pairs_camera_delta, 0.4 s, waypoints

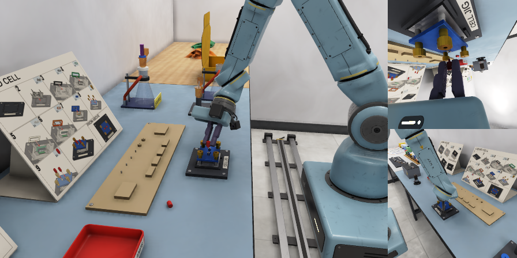R 48 33 886, -32 92 -22, 88 21 -42, 10. Base. Camera 459, 1 -92 -40

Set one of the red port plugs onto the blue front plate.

position x=+0 y=+13 z=+5 rotation rx=-0.8 ry=+0.0 rz=+0.0 grip=-3 | base forward=+0 left=+0 turn_left=+0.0
